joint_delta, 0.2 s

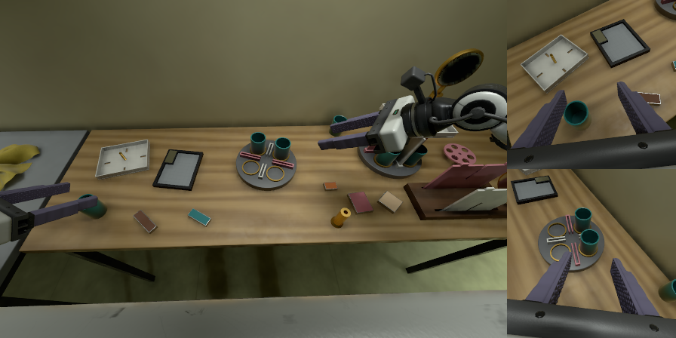R joints 53 72 -60 114 -89 44 -18, 510 -208 184, 45 57 -68, 78 -62 0, 62. L joints -34 40 42 124 76 -67 149, 389 406 131, 65 -31 -69, -43 -90 0, 80. Torso joints 383. Base. Camera 143 -2 562, 58 -2 -81, -3 -100 0

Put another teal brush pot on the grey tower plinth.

R501499500500499500501500 L467447521488463521495500 B500500500
